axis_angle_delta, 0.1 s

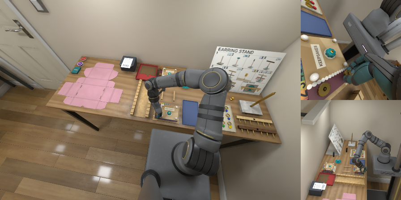R 295 167 43, 0 0 -100, -90 -44 0, 14, tips 13 26 105, 18 53 106, 3 52 106. Base. Head 9 60. Camera 6 170 709, 50 8 -86, 16 -99 0

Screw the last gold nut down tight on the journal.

position: 0.0 0.0 0.0; rotation: 0.02 0.00 -1.00 18.5; gripper: 0.0; thumb: 0.1 1.2 -0.3; index: -0.1 -0.7 -0.2; middle: 0.0 -0.3 -0.1
base: 0.0 0.0 0.0
